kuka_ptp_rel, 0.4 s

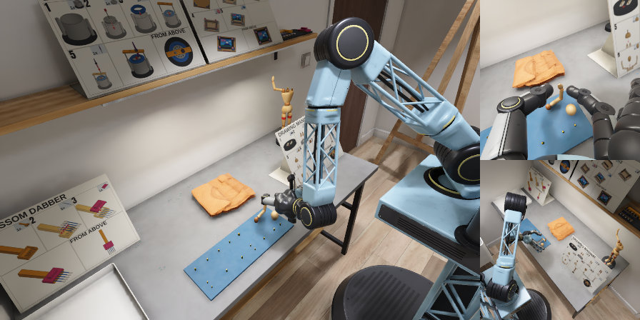R joints -39 47 26 132 73 -80 95, 506 348 148, 87 -20 -46, -33 -91 -23, 24, tips 0 -25 176, 30 124 157, 0 22 178, -30 125 157. Torso joints 517. Base. Camera -63 919 880, 66 -49 -57, -63 -78 -6

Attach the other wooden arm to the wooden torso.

PTP_REL {A1 -0.73, A2 5.36, A3 -1.94, A4 -2.51, A5 -2.72, A6 -0.88, A7 2.47}
GRIP(23.9)
